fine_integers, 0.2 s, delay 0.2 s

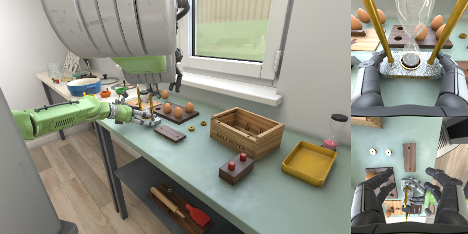R 433 -106 186, 1 0 -100, -84 53 0, 69, tips 18 -42 147, 18 42 147, -18 43 147, -18 -42 147. L 532 39 30, 77 -47 -42, -52 -85 0, 103, tips 18 64 148, 18 -55 151, -18 -73 146, -18 79 143. Base. Camera -190 -322 390, 87 25 -43, 26 -96 -4
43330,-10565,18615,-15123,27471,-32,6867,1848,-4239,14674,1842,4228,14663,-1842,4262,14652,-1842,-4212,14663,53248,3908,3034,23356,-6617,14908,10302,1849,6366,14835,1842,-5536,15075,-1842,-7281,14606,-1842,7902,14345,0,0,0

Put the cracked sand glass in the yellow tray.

48479,-4037,19926,-15113,27563,-13,5477,1848,-3520,14659,1842,3451,14651,-1842,3485,14640,-1842,-3435,14652,53272,3908,3050,23338,-6596,14911,8778,1849,6265,14852,1842,-4477,15177,-1842,-5320,15111,-1842,5103,15144,-2,6,-1
